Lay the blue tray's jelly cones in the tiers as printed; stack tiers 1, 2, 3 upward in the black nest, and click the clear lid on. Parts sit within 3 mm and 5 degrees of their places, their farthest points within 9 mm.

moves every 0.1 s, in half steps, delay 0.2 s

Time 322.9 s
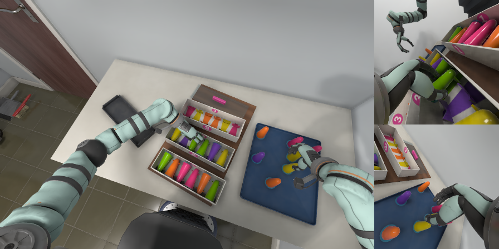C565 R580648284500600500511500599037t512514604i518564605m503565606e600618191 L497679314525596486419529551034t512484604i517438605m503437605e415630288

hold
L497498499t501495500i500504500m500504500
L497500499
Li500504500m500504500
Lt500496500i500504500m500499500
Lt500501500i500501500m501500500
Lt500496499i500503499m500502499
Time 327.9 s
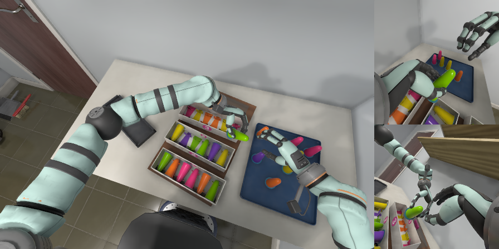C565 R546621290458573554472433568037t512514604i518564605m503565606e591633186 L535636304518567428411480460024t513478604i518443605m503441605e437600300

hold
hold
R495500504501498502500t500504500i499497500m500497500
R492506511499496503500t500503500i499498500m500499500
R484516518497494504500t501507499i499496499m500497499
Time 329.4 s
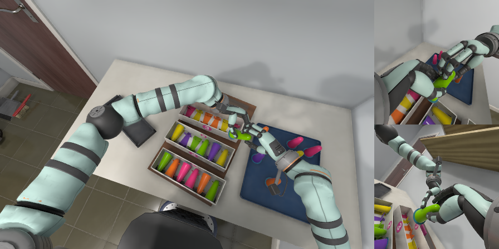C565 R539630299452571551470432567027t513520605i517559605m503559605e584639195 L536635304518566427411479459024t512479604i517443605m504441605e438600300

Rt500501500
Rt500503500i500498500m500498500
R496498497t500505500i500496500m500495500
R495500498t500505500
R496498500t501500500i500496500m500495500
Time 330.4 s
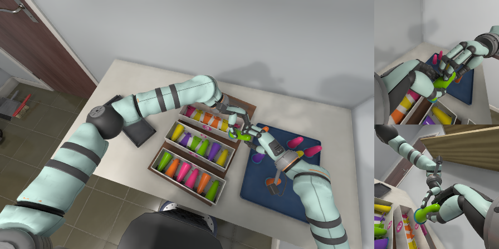C565 R538631299452571551470432567020t513520605i517552605m503553605e584640196 L536636304518566427411479459024t512479604i517443605m504441605e438600300

Rt500507499i500498499m500497500
Rt501511498i500496498m500496499 Lt503489498
Rt501509498i500497499
Ri500496499
hold
hold
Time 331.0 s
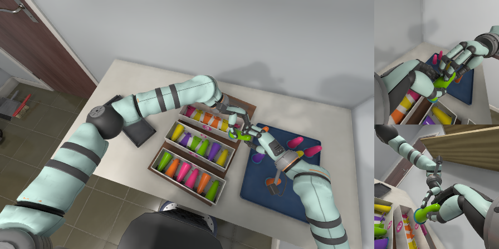C565 R538631299452571551470432567018t513522605i518552605m503552605e584640196 L536635304518566427411479459024t513479604i517443605m504441605e438600300

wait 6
Lt501495499i500503500m500502500
R497496499 Lt501500500i500501500m500501500
L496494497t500501500i500499500m500499500
Lt500502500i500498500m500498500
Lt500502500i500498500m500497500
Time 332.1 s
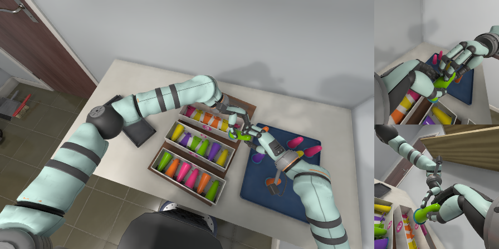C565 R538631299452571551470432567018t513522604i518551605m503552605e584640196 L536635304518566427411479459026t512480605i517442605m504441605e438600300

Lt500503500i500497500m500497500
L497498499t500505500i500495500m500496500
hold
L496494502
L494488507i501499500
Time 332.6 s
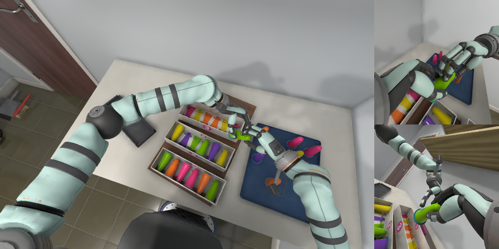C565 R538631299452571551470432567018t513522604i518552605m503552605e584640196 L536635304518566427411479459036t512485604i517437605m504436605e438600300

L493478519
R496496497 L490472527m499500500
L490472527
L491478519
L493486510
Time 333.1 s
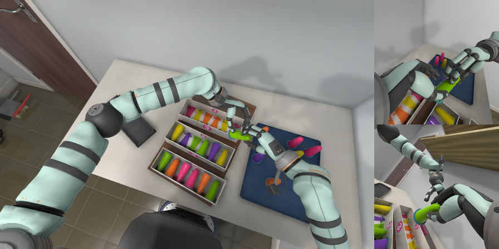C565 R538631299452571551470432567018t513522604i518552605m503552605e584640196 L534630310518566427411479459038t512486604i518436605m503435605e439597301

L497492504
hold
hold
R497492499 L495500503504500498500t500499500
R497486499 L490508507506502495500t501495500i500503500m500502500
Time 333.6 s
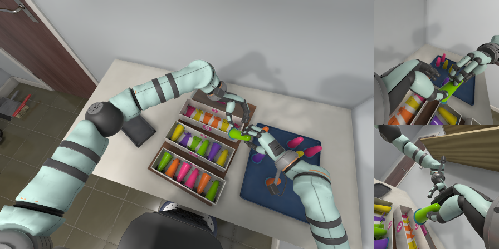C565 R538631299452571551470432567018t513522604i518552605m503552605e584640196 L534629311518566427411479459038t512486604i518436605m503435605e439596301

R497480499 L483518517508504489500t500498500i500502500
R498472496 L480528527513506485500t501495499i500503499
R498468492504498498500 L477536535518508481500t500501500i500499500e493528494
R499468487507496497500 L473542537519510480500i500499500
R500468482509494496500 L471544538521510479500
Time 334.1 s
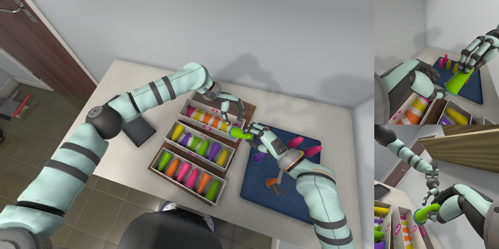C565 R538625299452571551470432566018t513522604i518552605m503552605e586637196 L531636318523571433408493462031t513482604i518439605m503437605e437602300

R501470479511494495500 L471542538520510477500
R501474478513494494500 L474536534520510477500
R502474477513492494500 L480530527519510480500
R502476477511492495500 L488514508516508486500
R500480482509494496500 L495498494509504491500
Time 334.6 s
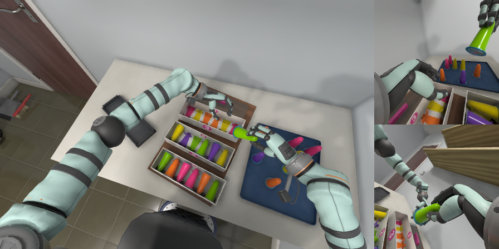C565 R539618293452568556462427557018t513522604i518552605m503552605e589635193 L524647328532577444406519472034t513484604i518437605m503437605e437611297

R499484487508496498500 L499490487505502496500
R498490490 L501488488
R497494495502498499500 L500490491
hold
hold
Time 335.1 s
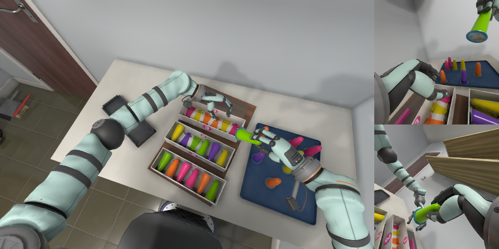C565 R540615291452566558459425552018t513522604i518552605m503552605e589634191 L525646327534578447406524475034t513484604i518437605m503437605e434612297

L498498496501500497500
L498496496
L496496497500500500500
hold
L499496498t500502500i500498500m500498500
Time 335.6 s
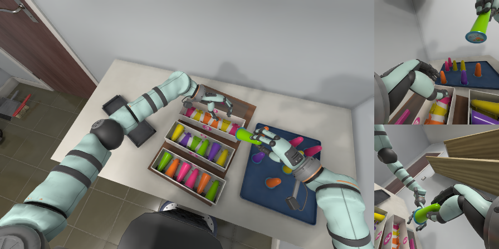C565 R540615291452566558459425552018t513522604i518552605m503552605e589634191 L525646327534578447406524475034t513484604i518437605m503437605e434613297

R497500504503500496500 L500490496498500501500
R493506510505500491500 L502480490496500502500
R488514521506502484500 L508464485493502503500
R482520533510502478500 L515448480490502507500
R481526540513502472500 L521436475486502509500
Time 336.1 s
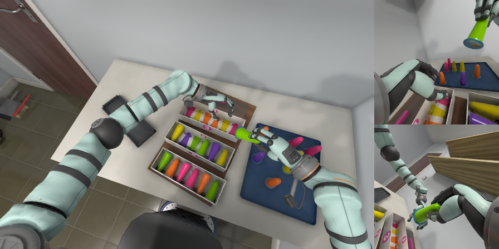C565 R539618293456567560454426550018t513522604i518552605m503552605e588635194 L526643325533577445406522475037t512485604i518436605m503435605e434611298

R480530542514502469500 L521434470486502509500
R482526537513502472500 L521448466488502508500
R484520527511502477500 L519468465489502505500
R489512518507502486500e482514519 L513486467493502503500
R493504510504502494500 L508498474496500502500e505498502
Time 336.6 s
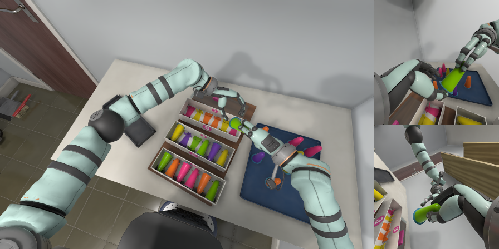C565 R535626305474568568437434542018t513522604i518552605m503552605e583638203 L532629317526572436404512474037t512486604i518436605m503435605e438603299

L504502485
R497496499 L499500494
hold
hold
L498498496t500497500i500502500m500503500
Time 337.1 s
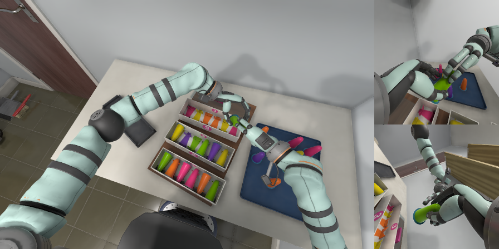C565 R535626306477568570436435541018t513522604i518552605m503552605e582640204 L534630313525571434404510474037t512486604i518436605m503435605e438603299

L497500495t500494500i500505500m500505500
Lm500505500
Lt500495500i500505500m500505500
Lt500496500i500505500m500505500
Lt500499500i500502500m500502500
Rt501506499i500497499m500498499 Lt500496499m500501499
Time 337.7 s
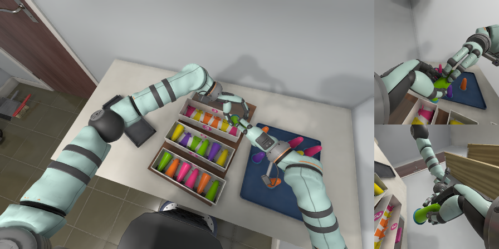C565 R535626306477568570436435541018t513522604i518552605m503552605e582640204 L534630313525571434404510474026t513480605i518442605m503441606e437604299

Rt500502500i500499500m500499500 Lt501491498i499503499m500502499
Rt500499500i500501500m500501500 L499494498t501488497i499506498m500504498
Rt500499500m500502500
Rt500498500i500502500m500502500 Lt501489497i500507498m501506498
R496496497t500498500i500503500m500503500 L496496497i500506499
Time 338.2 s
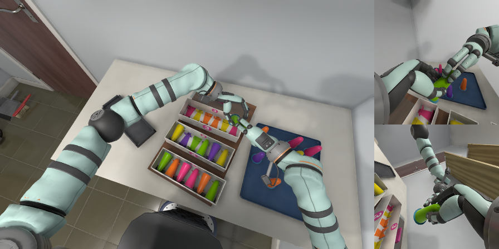C565 R535626306477568570436435541020t513520605i518552605m503553606e582640204 L534630313525571434404510474023t513478604i517443605m503442605e438604299

R496494497t500495500i500508500m500507500
R499492494t500493500i500511500m500510500 Lm500505499
R501488488t500495500
R506482480499502498500t500498500 L496498497500502500500
R511478473497504499500 L492500497502504499500
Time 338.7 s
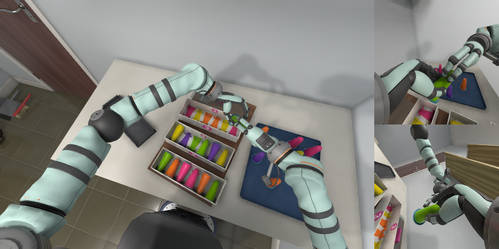C565 R535625305477568570436435541036t513514605i518563606m503563606e583639203 L534630313525571434404510474022t513477604i517443605m503442605e437604299

R520484471492508502500 L486506498508506498500
R528494474486514502500 L477514498514510498500
R534508478481520502500 L470522497518516496500
R535516481478524504500 L465526496521520497500
R538520482476526505500 L461528496522522496500
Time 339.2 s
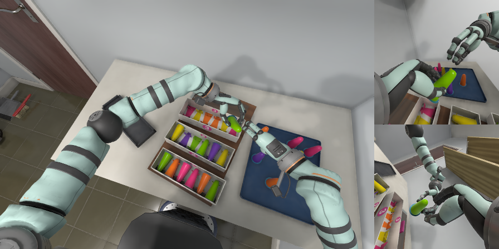C565 R542624298483574565442440554038t513514605i518565605m503565606e587636197 L529634313521577439402514484022t513477604i517443605m503442605e435606299

R541522483475526503500e503498488 L461528496522522496500
R542524485475526503500 L461528496522522496500
R542524485475526503500 L461528496524522495500
R542522485475526503500 L458530495524522495500
R540522486475526503500 L458530495522522496500
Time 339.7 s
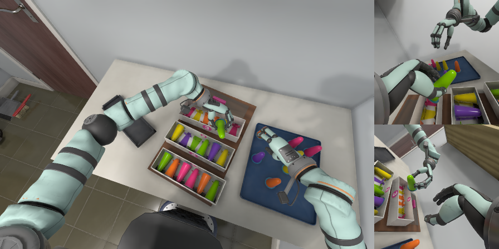C565 R554631293494588548461454579038t513514605i518565605m503565606e589635192 L519643313514588454402519508022t513477604i517443605m503442605e428610299

R541524483475528503500 L460530494522520496500
R542524485475528503500 L461530496525520497500
R542522485473526504500 L461530496523522498500
R542522485473526504500 L461528496522522496500
R542524485474526501500e510486507 L460528494522522496500
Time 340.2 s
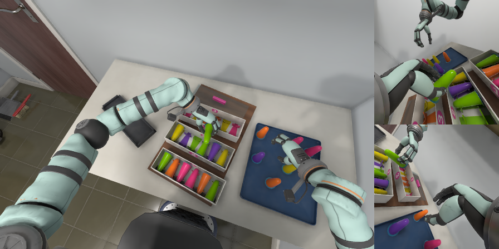C565 R566639289500597526485474595038t513514605i518565605m503565606e592630191 L508652313509596473407518531022t513477604i517443605m503442605e421614298

R540524486477526502500 L458530495522522496500
R538520487478524501500 L463528495521520497500
R532516487481520502500 L470522497518516496500e478506495
R523510492486514502500 L479514497513510499500
R513506494491508500500 L486508498506506499500
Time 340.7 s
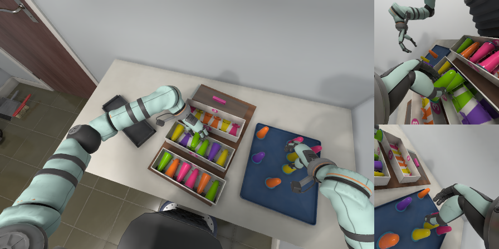C565 R578646285500600504508496600038t513514605i518565605m503565606e595626192 L498661313510599491415513551022t513477604i517443605m503442605e413618295

L493502499502504499500
R499498498
R499496498500500500500
hold
Lt500490497i500507498
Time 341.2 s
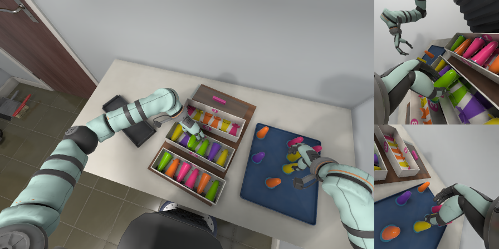C565 R580647284500600500511500599038t513514605i518565605m503565606e596625192 L497662313510599494417512555022t513477604i517443605m503442605e411618295

hold
L496498497502500499500
L496504497
L499514498502500499500
L499532498504500498500
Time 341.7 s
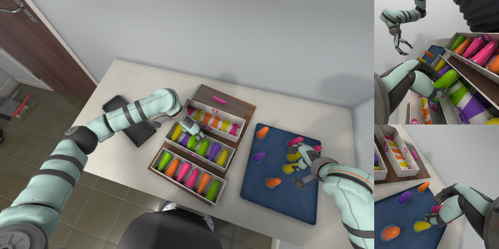C565 R580647284500600500511500599038t513514605i518565605m503565606e596625192 L497663313510599494417512555022t513478604i518444605m503442605e411619295

L497546499
L497550499502500499500
L499546498
L499532498
L498516496
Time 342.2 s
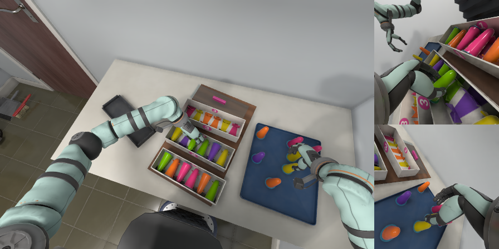C565 R580647284500600500511500599038t513514605i518565605m503565606e596625192 L497675313511599496417511555022t513478604i518444605m503442605e413625291

L496506497
L497502499
hold
hold
Lt498503500i500496500m500496500
Lt498505500i500497500
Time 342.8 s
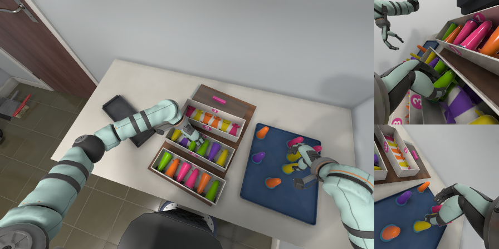C565 R580647284500600500511500599038t513514605i518565605m503565606e596625192 L497678313511599496417511555022t513478604i518444605m503442605e414626291

Lt498506500i499497499m500497499
Li499497500m500497500
Lt499500500i500497500
Lm500499500
Lt500499500
hold
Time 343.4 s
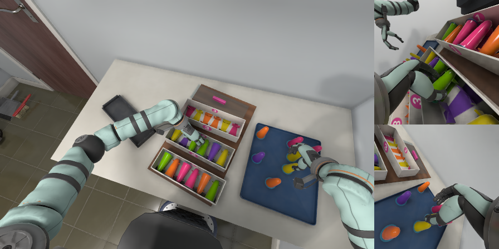C565 R580647284500600500511500599038t513514605i518565605m503565606e596625192 L497678313511599496417511555032t510482604i517438605m503437605e414626291

hold
L497494499
L497490499t500501500
L497478499
L496464500
L493446499
L495434498
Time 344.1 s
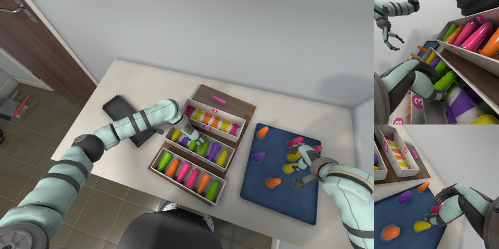C565 R580647284500600500511500599038t513514605i518565605m503565606e596625192 L497675313511599496417511555032t510483604i518438605m503438605e413624292

L497440499
L497456499
L497474499
L499486498
hold
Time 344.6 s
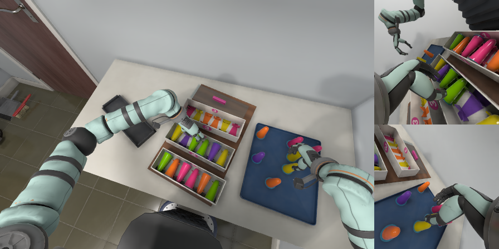C565 R580647284500600500511500599038t513514605i518565605m503565606e596625192 L496662313511599496417511555033t510483604i518438605m503438605e410618295

L497496499
hold
hold
L496498500502500504500t502501501i500500501
L492498502505500506500
L487500506509500514500
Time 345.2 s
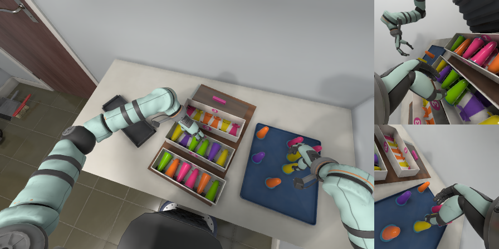C565 R580647284500600500511500599038t513514605i518565605m503565606e596625192 L496661313510599497417510555033t511483604i518438605m503438605e410618295

L483500510512498521500
L479500512515498526500
L475500514515498528500
L474500515516498530500
L475502516519498531500
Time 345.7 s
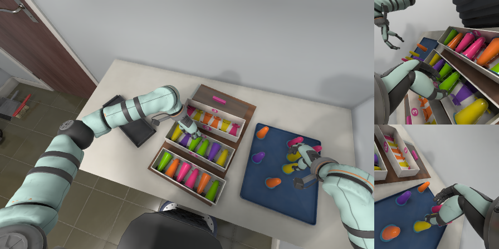C565 R580647284500600500511500599038t513514605i518565605m503565606e596625192 L490662317490599508417487554034t512484605i518438606m503438605e411612298

L475502516520498533500
L475502516517498532500
L475502516516498530500
L475504514515498528500
L481506511513500523500
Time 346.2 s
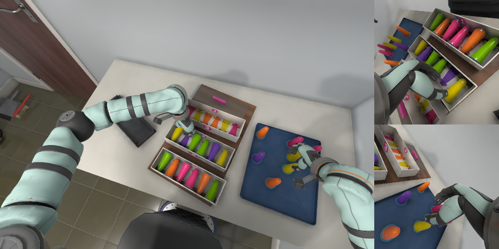C565 R580647284500600500511500599038t513514605i518565605m503565606e596625192 L483663322461589524425454547034t512484605i518438606m503438605e415604301

L486508509509500515500
L490508502506500508500
L494508501
L497506499501500502500
hold
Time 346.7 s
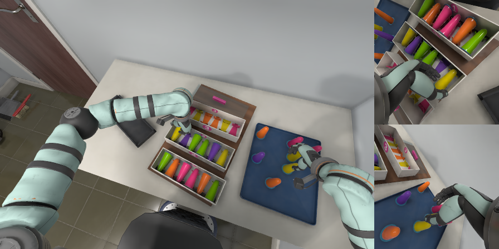C565 R580647284500600500511500599038t513514605i518565605m503565606e596625192 L479665324450581530431441543034t512484605i518438606m503438605e418603302

L499500498
hold
hold
hold
L500500496
L502504495
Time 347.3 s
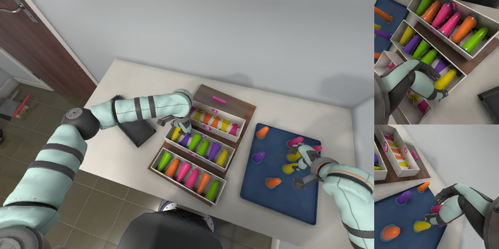C565 R580647284500600500511500599038t513514605i518565605m503565606e596625192 L479666325449581530432441543034t512484605i518438606m503438605e419604301

L507510492
L512518492
L510522493
L506524493
L498524496
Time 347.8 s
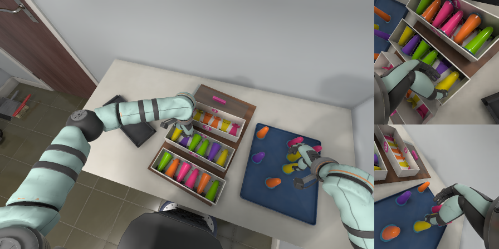C565 R580647284500600500511500599038t513514605i518565605m503565606e596625192 L482671323449581530432441543034t512484605i518438606m503438605e422606301

L494522501
L490520502
L489518505
L489514505
L490510502
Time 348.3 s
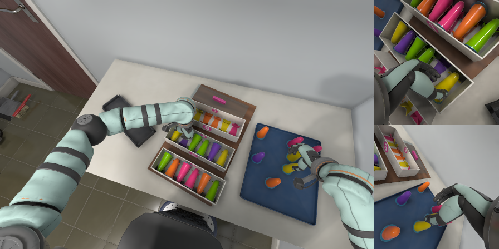C565 R580647284500600500511500599038t513514605i518565605m503565606e596625192 L481677324449581530432441543034t512484605i518438606m503438605e422610299

L492506502
L494502501
hold
hold
hold
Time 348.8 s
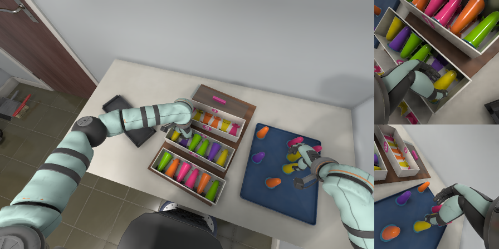C565 R580647284500600500511500599038t513514605i518565605m503565606e596625192 L479680324449581530432441543034t512484605i518438606m503438605e421611299

L497498499t500494500i500506500m500504501
hold
L497498499t500494500i500506500m500505500
Lt500497499i500502499m500501499
Lt501493498i500504499m500501499
Lt501488497i500507498m500502499
Lt501487497i500508498m500503499
Lt501487497m500504499
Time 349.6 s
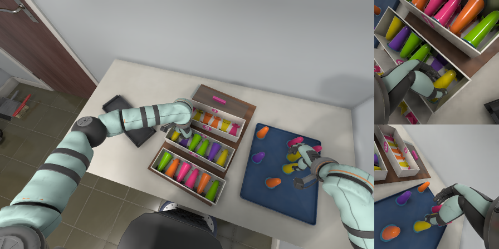C565 R580647284500600500511500599038t513514605i518565605m503565606e596625192 L479680325449581530432441543024t513480604i518444605m503442605e421611299

hold
L499494498
L496492497
L496490497
L496488495
L496488495
L496492497
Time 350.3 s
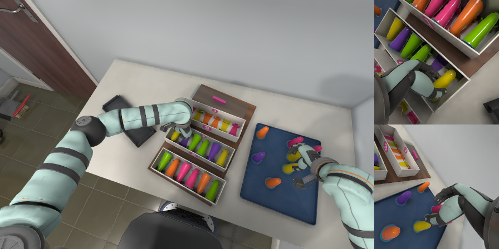C565 R580647284500600500511500599038t513514605i518565605m503565606e596625192 L479678324449581530432441543024t512479604i518444605m503442605e420611299

L497494499
hold
hold
L499496498
hold
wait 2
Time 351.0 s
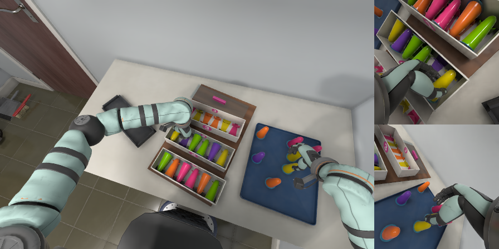C565 R580647284500600500511500599038t513514605i518565605m503565606e596625192 L479677324449581530432441543024t512479604i518444605m503442605e420610299

L497494499
L497488499
R497496499 L496476497
R496494500 L498466496
R489490501505496502500 L499450498
R481484502511490504500 L502436499497498499500
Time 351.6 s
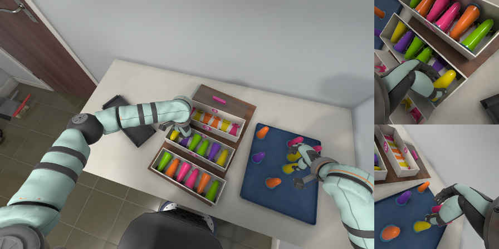C565 R580647284500600500511500599038t513514605i518565605m503565606e596625193 L479673324449581530432441543024t512479604i518444605m503442605e419608300

R475478503515488504500 L510434498495492498500
R471476505517486503500 L520438495491484495500
R469474505520484504500 L528448494489478494500
R468472506520484506500 L535458495486474493500
R468472506520482506500 L539466493483470492500
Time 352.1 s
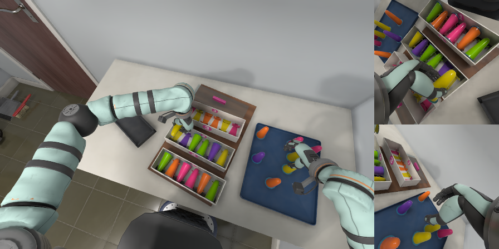C565 R573642286496599514500486599038t513514605i518565605m503565606e594628190 L483657323449584519425446539024t512479604i518444605m503442605e421599303

R468472506520482506500 L540468492483470492500
R468472506520484506500e485522500 L539468493483470492500
R468472506520484504500e483522501 L538468491482468491500
R467472504520482504500e486520502 L538470491484468490500
R468472506520482506500e486518502 L538470491485470492500
